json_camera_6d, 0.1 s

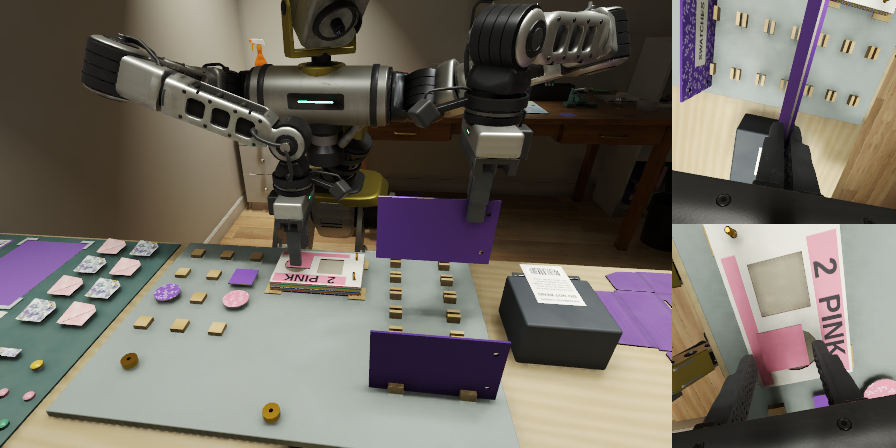R -68 47 706, 2 87 49, -13 49 -86, 52. L 186 -18 511, 2 87 50, 14 -49 86, 3. Base. Camera 445, -2 -87 -49
{"right": {"position": [-0.068, 0.047, 0.706], "rotation": [0.992, 0.046, -0.120, -0.127, 0.493, -0.861], "gripper": 0.052}, "left": {"position": [0.186, -0.018, 0.511], "rotation": [-0.990, -0.051, 0.128, 0.137, -0.493, 0.859], "gripper": 0.003}, "base": [0.000, 0.000, 0.000]}

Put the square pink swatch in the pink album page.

{"right": {"position": [-0.068, 0.051, 0.709], "rotation": [0.992, 0.046, -0.120, -0.127, 0.492, -0.861], "gripper": 0.052}, "left": {"position": [0.186, -0.018, 0.511], "rotation": [-0.990, -0.051, 0.129, 0.137, -0.493, 0.859], "gripper": 0.000}, "base": [0.000, 0.000, 0.000]}
